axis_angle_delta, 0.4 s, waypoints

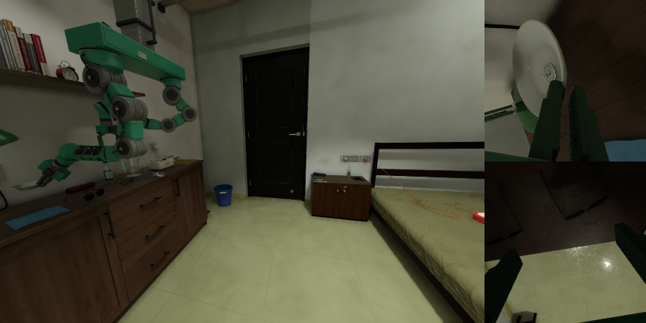R 331 1 1066, 0 0 -100, 0 -100 0, 104. L 470 310 909, 68 31 -66, -60 -27 -75, 10. Base. Camera -758 900 1169, 23 -95 -21, -97 -23 -5

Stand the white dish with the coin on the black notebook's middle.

right position: -0.1 0.1 0.0
left position: -0.1 0.1 0.0; rotation: 0.75 -0.65 0.10 0.1; gripper: 0.0
base: -4.9 1.1 7.8
